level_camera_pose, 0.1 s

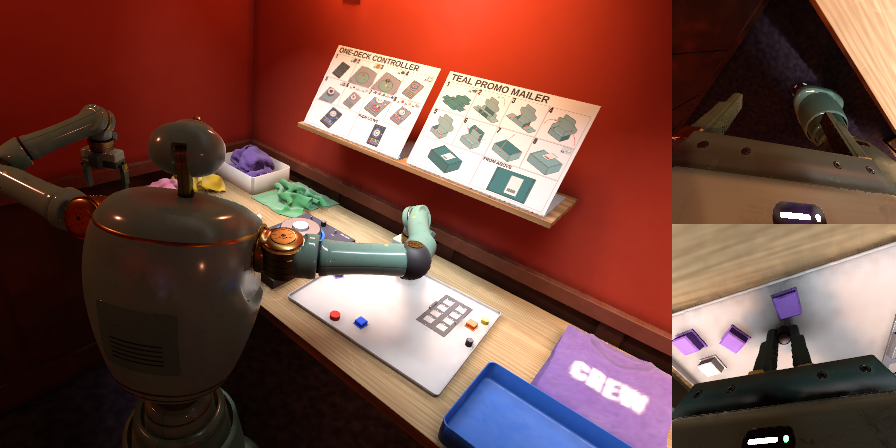R 313 805 1143, 0 100 0, 74 0 -67, 18. L -647 627 1217, -1 100 0, 98 1 -18, 110. Base. Camera 826, 5 49 87, 99 -11 0
R578701536500600500574500433018 L338657554499600500598501482110 B500500500

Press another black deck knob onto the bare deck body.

R577699537500600500574501433000
